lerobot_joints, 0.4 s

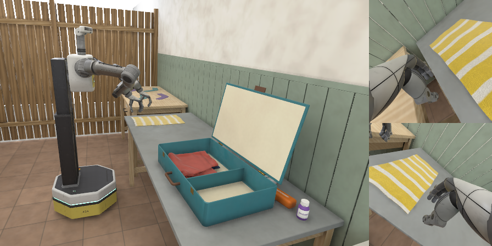R joints 74 61 -117 144 8 -75 116, 453 -157 151, 0 0 -100, 99 13 0, 46, tips 13 20 134, 25 82 136, 7 82 136, -11 83 131. L joints 56 61 -86 117 28 -61 86, 601 216 103, -8 1 -100, -100 5 8, 47, tips 13 -19 134, 25 -82 135, 7 -82 136, -11 -83 132. Torso joints 789. Base. Camera 185 -2140 685, 32 90 -30, 95 -32 5
{"right_j1.pos": 74.4, "right_j2.pos": 60.8, "right_j3.pos": -117.4, "right_j4.pos": 144.0, "right_j5.pos": 8.2, "right_j6.pos": -74.5, "right_j7.pos": 116.0, "right_grip.pos": 45, "right_thumb_x.pos": 13.5, "right_thumb_y.pos": 19.7, "right_thumb_z.pos": 134.2, "right_index_x.pos": 24.9, "right_index_y.pos": 82.1, "right_index_z.pos": 135.8, "right_middle_x.pos": 6.6, "right_middle_y.pos": 82.4, "right_middle_z.pos": 135.6, "right_ring_x.pos": -11.5, "right_ring_y.pos": 82.7, "right_ring_z.pos": 131.1, "left_j1.pos": 56.4, "left_j2.pos": 60.7, "left_j3.pos": -86.3, "left_j4.pos": 117.4, "left_j5.pos": 28.5, "left_j6.pos": -60.7, "left_j7.pos": 86.5, "left_grip.pos": 45, "left_thumb_x.pos": 13.4, "left_thumb_y.pos": -19.2, "left_thumb_z.pos": 134.1, "left_index_x.pos": 24.9, "left_index_y.pos": -82.3, "left_index_z.pos": 135.5, "left_middle_x.pos": 6.6, "left_middle_y.pos": -82.3, "left_middle_z.pos": 135.6, "left_ring_x.pos": -11.2, "left_ring_y.pos": -83.3, "left_ring_z.pos": 131.7, "t1.pos": 789.3, "forward.pos": 0.0, "left.pos": 0.0, "turn_left.pos": 0.0}

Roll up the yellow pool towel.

{"right_j1.pos": 72.6, "right_j2.pos": 57.1, "right_j3.pos": -116.8, "right_j4.pos": 141.5, "right_j5.pos": 6.6, "right_j6.pos": -75.4, "right_j7.pos": 116.4, "right_grip.pos": 48, "right_thumb_x.pos": 13.5, "right_thumb_y.pos": 18.5, "right_thumb_z.pos": 134.1, "right_index_x.pos": 24.9, "right_index_y.pos": 83.7, "right_index_z.pos": 135.7, "right_middle_x.pos": 6.6, "right_middle_y.pos": 84.1, "right_middle_z.pos": 135.5, "right_ring_x.pos": -11.4, "right_ring_y.pos": 83.4, "right_ring_z.pos": 131.1, "left_j1.pos": 53.6, "left_j2.pos": 57.2, "left_j3.pos": -86.5, "left_j4.pos": 123.3, "left_j5.pos": 20.2, "left_j6.pos": -67.8, "left_j7.pos": 91.2, "left_grip.pos": 47, "left_thumb_x.pos": 13.5, "left_thumb_y.pos": -17.8, "left_thumb_z.pos": 134.1, "left_index_x.pos": 24.9, "left_index_y.pos": -83.2, "left_index_z.pos": 135.5, "left_middle_x.pos": 6.5, "left_middle_y.pos": -83.2, "left_middle_z.pos": 135.6, "left_ring_x.pos": -11.2, "left_ring_y.pos": -84.5, "left_ring_z.pos": 131.7, "t1.pos": 789.2, "forward.pos": 0.0, "left.pos": 0.0, "turn_left.pos": 0.0}
